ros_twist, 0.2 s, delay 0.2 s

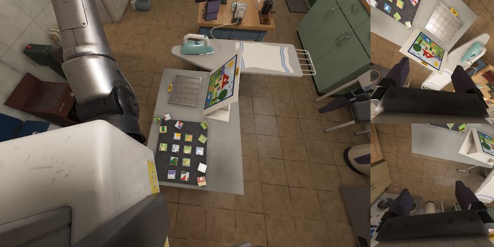R 499 43 588, 0 0 -100, 0 100 0, 94. L 370 523 578, 0 0 -100, 0 100 0, 94. Base. Head 75 69. Camera 175 54 813, 9 35 -93, 97 -26 0

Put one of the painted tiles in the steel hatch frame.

right_twist: {linear: {x: 0.000, y: 0.000, z: 0.000}, angular: {x: 0.00, y: 0.00, z: 0.00}}
right_gripper: {position: 0.094}
left_twist: {linear: {x: 0.008, y: 0.024, z: -0.114}, angular: {x: 0.12, y: 0.09, z: 0.07}}
left_gripper: {position: 0.094}
cmd_vel: {linear: {x: 0.000, y: 0.000}, angular: {z: 0.00}}
head: {pan: 0.00, tilt: 0.00}
